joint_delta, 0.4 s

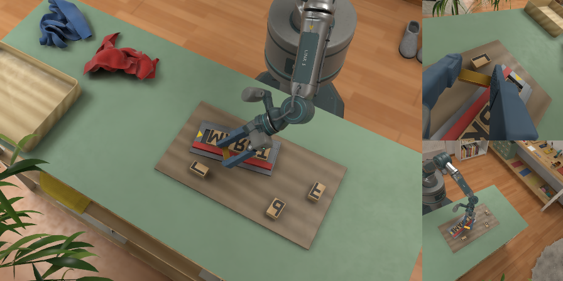R joints 2 38 88 -70 55 -72, 705 -218 105, 27 -78 -57, -93 -37 7, 51. Torso joints 39. Base. Camera 1297 -86 1221, -47 -13 -87, -20 98 -4

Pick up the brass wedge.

R543535456591661548489 B500500500
